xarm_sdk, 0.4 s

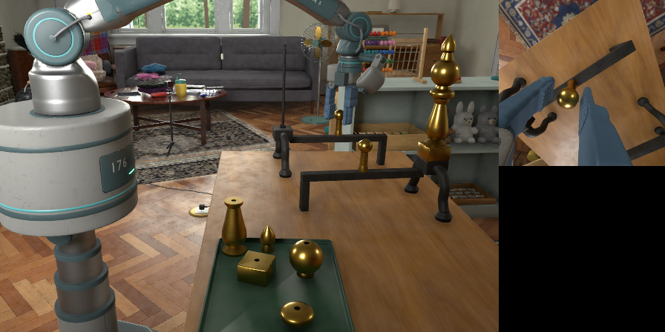R 665 350 139, 0 0 -100, 87 -50 0, 46. Base. Camera 765 -894 439, -28 90 -34, 96 29 0
arm.set_servo_cartesian([665.2, 350.3, 139.1, -179.8, 0.2, 60.1])
arm.set_gripper_position(435)
base.move(0.0, 0.0, 0.0)

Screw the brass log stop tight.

arm.set_servo_cartesian([665.5, 366.9, 138.9, -180.0, 0.2, 109.2])
